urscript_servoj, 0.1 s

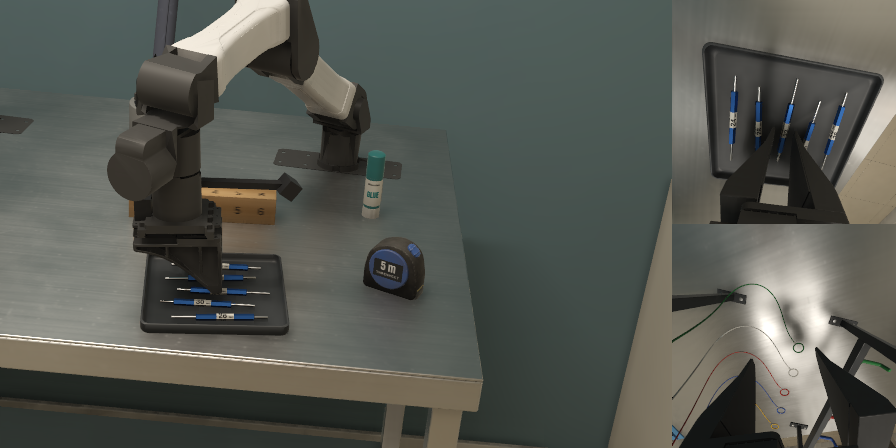R joints 1 7 97 79 92 3, 308 -299 977, -5 -3 -100, 4 100 -3, 75. L joints 19 58 42 82 93 -62, 518 194 874, -1 6 -100, 99 17 0, 23. Camera 1689 395 1531, -90 -5 -43, -10 99 9
servoj([0.0140, 0.1184, 1.6869, 1.3854, 1.6000, 0.0531]) # right
rq_move(0) # right
servoj([0.3285, 1.0084, 0.7253, 1.4339, 1.6204, -1.0759]) # left
rq_move(177) # left

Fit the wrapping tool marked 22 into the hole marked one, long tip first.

servoj([0.3284, 1.0064, 0.7384, 1.4242, 1.6204, -1.0759]) # left
